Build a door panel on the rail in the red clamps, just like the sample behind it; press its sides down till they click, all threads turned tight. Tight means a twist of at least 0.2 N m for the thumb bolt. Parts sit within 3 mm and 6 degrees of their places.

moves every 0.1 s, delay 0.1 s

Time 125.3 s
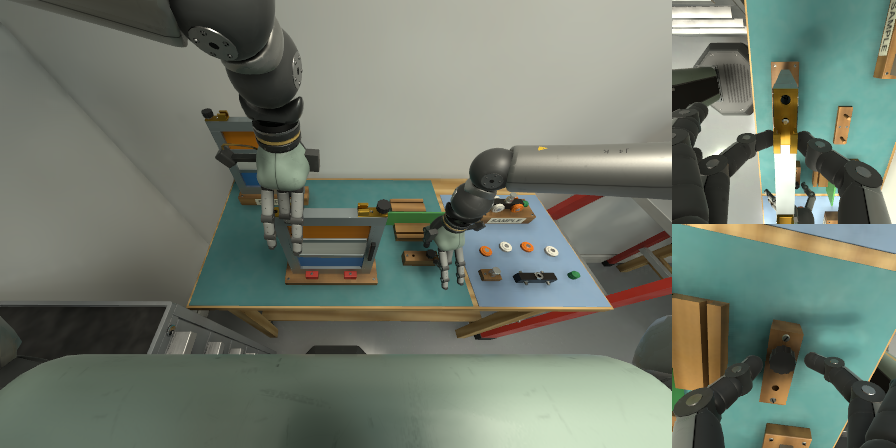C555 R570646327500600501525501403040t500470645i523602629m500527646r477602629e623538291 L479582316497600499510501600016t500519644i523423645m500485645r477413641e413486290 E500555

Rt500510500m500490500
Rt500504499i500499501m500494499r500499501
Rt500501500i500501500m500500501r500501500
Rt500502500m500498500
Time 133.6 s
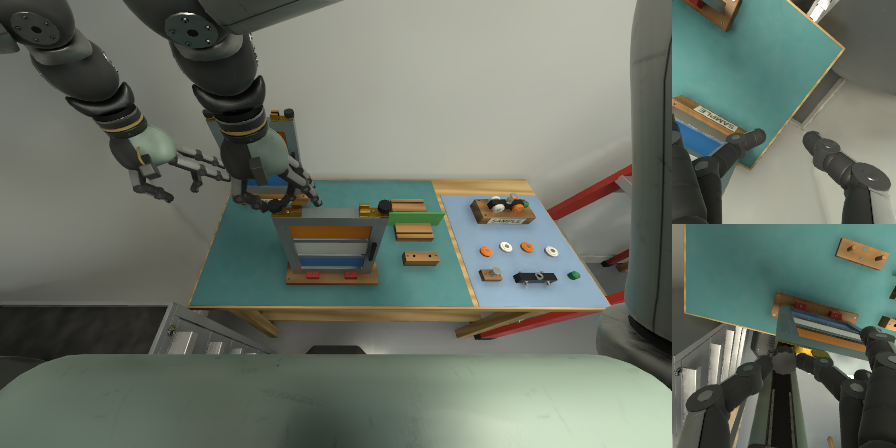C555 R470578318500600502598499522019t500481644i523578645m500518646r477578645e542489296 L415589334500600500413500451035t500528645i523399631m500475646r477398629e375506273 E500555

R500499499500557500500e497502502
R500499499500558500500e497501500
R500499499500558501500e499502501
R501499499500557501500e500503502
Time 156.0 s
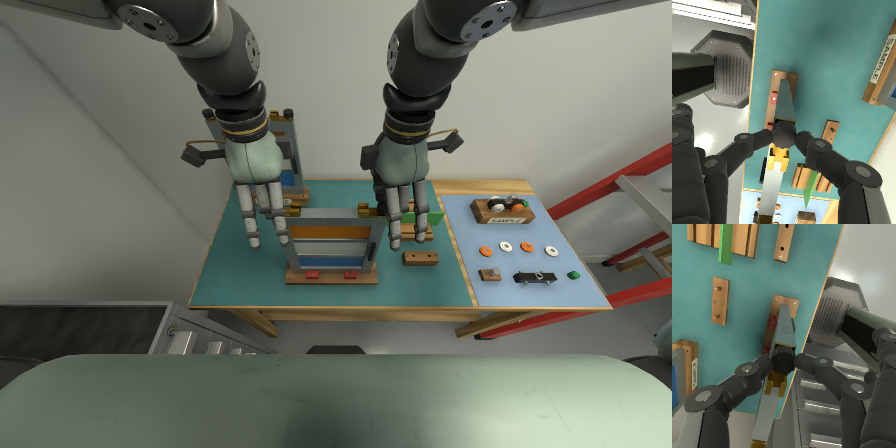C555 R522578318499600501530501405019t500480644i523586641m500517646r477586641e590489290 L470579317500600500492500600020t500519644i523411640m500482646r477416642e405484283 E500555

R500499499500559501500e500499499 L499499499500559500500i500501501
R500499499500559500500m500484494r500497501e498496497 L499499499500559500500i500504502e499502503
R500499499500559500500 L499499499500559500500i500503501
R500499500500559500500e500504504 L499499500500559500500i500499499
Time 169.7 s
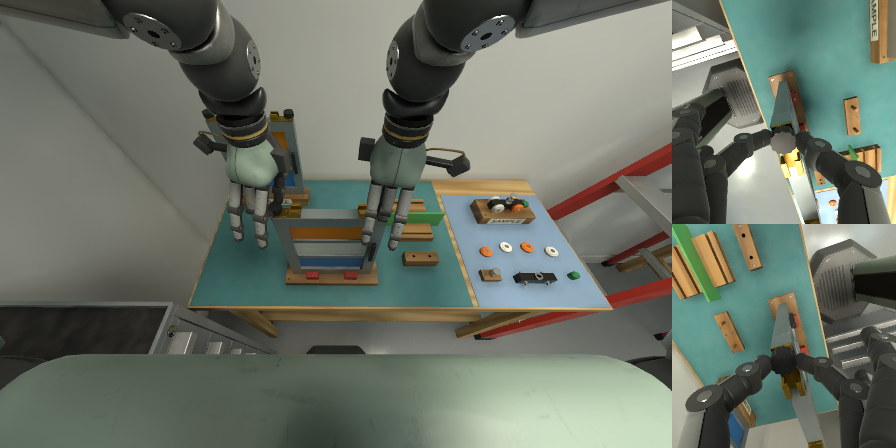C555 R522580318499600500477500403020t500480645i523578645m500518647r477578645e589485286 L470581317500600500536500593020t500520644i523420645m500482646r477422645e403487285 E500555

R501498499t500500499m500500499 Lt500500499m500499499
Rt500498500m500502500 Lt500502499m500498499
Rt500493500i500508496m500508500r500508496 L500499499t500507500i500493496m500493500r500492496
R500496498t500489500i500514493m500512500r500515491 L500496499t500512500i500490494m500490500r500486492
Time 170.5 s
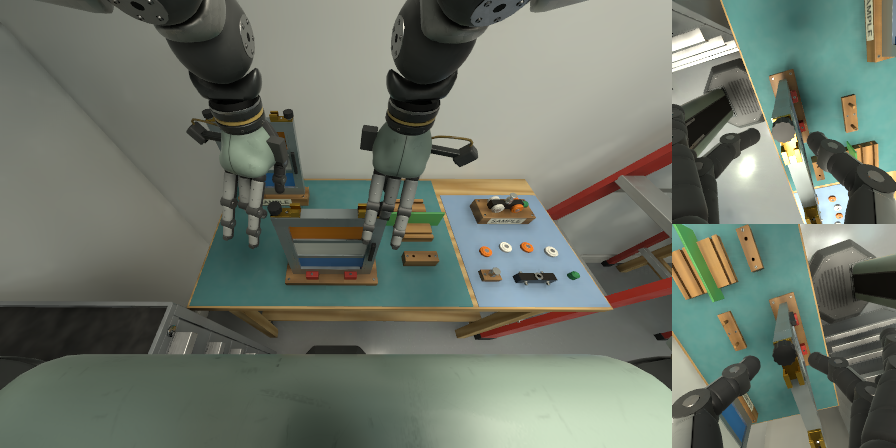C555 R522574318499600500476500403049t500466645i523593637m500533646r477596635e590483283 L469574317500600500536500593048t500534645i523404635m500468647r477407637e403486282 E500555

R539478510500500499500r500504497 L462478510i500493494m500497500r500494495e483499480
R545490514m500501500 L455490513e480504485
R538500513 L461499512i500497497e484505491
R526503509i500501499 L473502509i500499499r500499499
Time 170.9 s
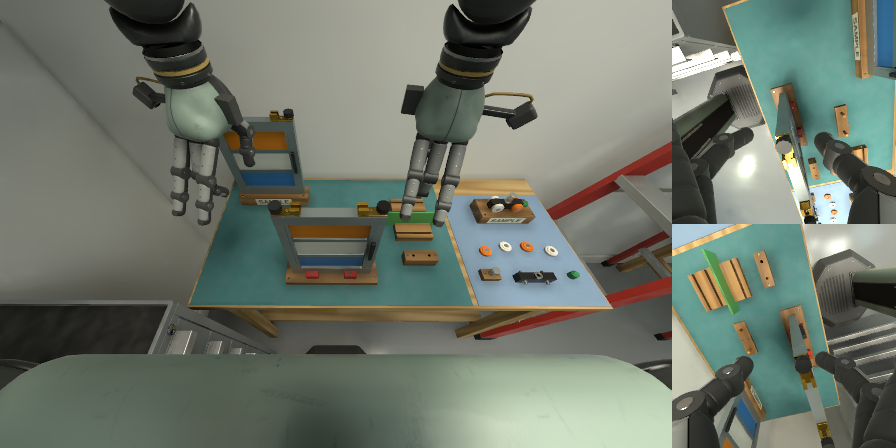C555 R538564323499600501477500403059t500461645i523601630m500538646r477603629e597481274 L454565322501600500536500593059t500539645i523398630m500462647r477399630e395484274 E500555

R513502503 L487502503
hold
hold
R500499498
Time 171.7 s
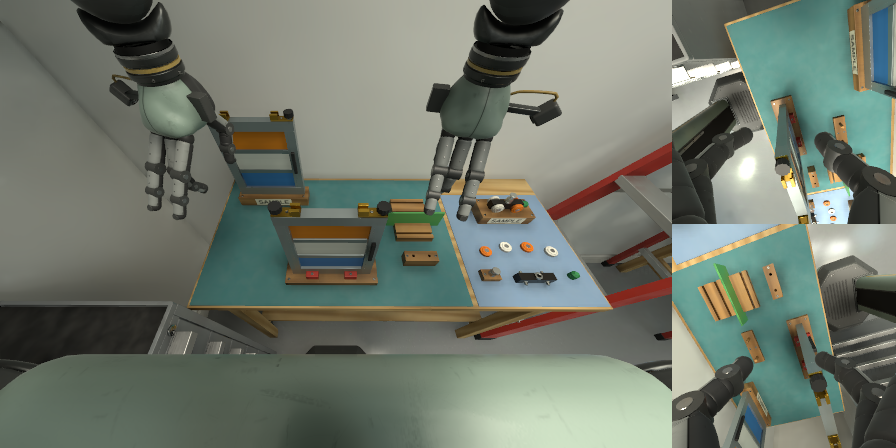C555 R545565325499600501477500403059t500461645i523602629m500538646r477603629e600483272 L447565325500600500536500593059t500539645i523397629m500462647r477398629e392486272 E500555

hold
hold
hold
hold
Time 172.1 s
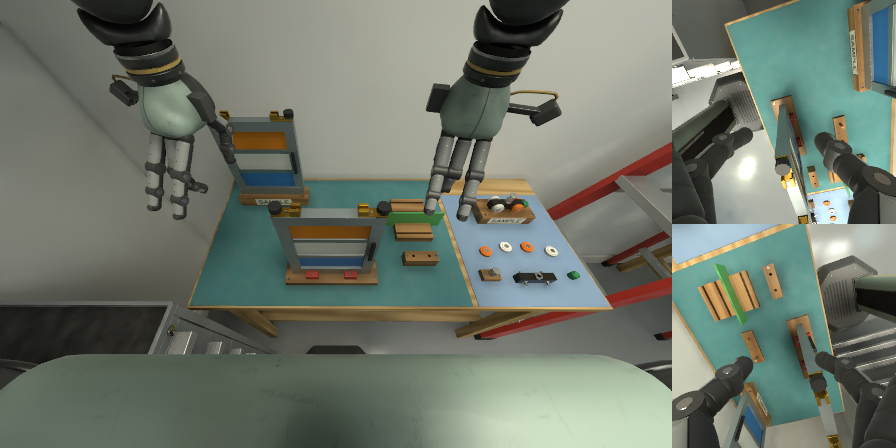C555 R545565325500600501477500403059t500461645i523602629m500538646r477603629e600483272 L447565325500600500536500593059t500539645i523397629m500462647r477398629e392486272 E500555

hold
hold
hold
hold
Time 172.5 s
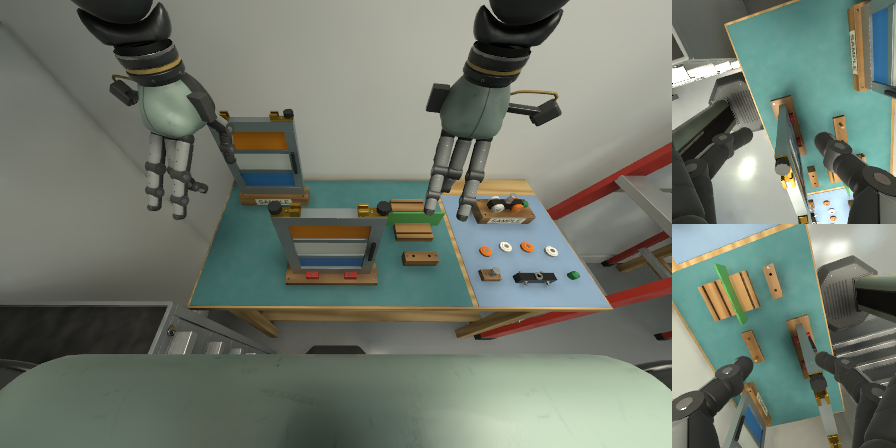C555 R545565325499600501477500403059t500461645i523602629m500538646r477603629e600483272 L447565325500600500536500593059t500539645i523397629m500462647r477398629e392486272 E500555

done
